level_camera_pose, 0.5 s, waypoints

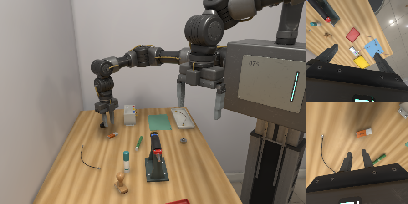R -226 526 1076, 5 100 0, 69 -4 73, 30. L 126 248 599, 0 100 0, 71 0 -71, 110. Base. Camera 635, 0 36 93, 100 0 0
R444631519505600500569496573030 L531562400500600500571500429110 B500500500

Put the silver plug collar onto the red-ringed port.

R419636509501600499597500525030 L532562400
